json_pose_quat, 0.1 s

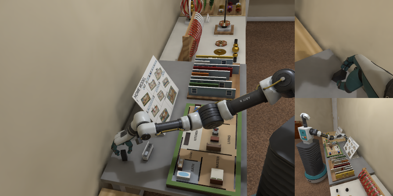R 593 -626 60, 7 -5 -100, 84 -54 9, 39, tips 16 19 124, 24 73 125, 6 73 125, -10 40 66, -22 39 59. Base. Camera 897 208 1078, -40 -67 -62, -80 58 -12
{"arm": {"position": [0.593, -0.626, 0.060], "rotation": [0.040, 0.877, 0.479, 0.020], "gripper": 0.039, "thumb": [0.016, 0.019, 0.124], "index": [0.024, 0.073, 0.125], "middle": [0.006, 0.073, 0.125], "ring": [-0.010, 0.040, 0.066], "little": [-0.022, 0.039, 0.059]}, "base": [0.000, 0.000, 0.000]}

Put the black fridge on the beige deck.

{"arm": {"position": [0.592, -0.626, 0.058], "rotation": [0.042, 0.877, 0.479, 0.019], "gripper": 0.031, "thumb": [0.015, 0.023, 0.124], "index": [0.024, 0.068, 0.125], "middle": [0.006, 0.068, 0.125], "little": [-0.021, 0.039, 0.059]}}
